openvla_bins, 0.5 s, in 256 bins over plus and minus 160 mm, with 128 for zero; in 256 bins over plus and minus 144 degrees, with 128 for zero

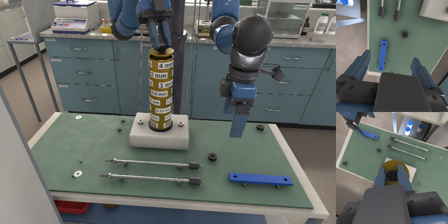R -17 -200 633, 24 97 4, -89 23 -38, 27. L 172 23 575, -2 83 56, 7 -55 83, 94. Base. Camera 547, 2 -83 -56

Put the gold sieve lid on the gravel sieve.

127 138 134 128 128 128 135 128 128 128 128 128 128 255 128 128 128
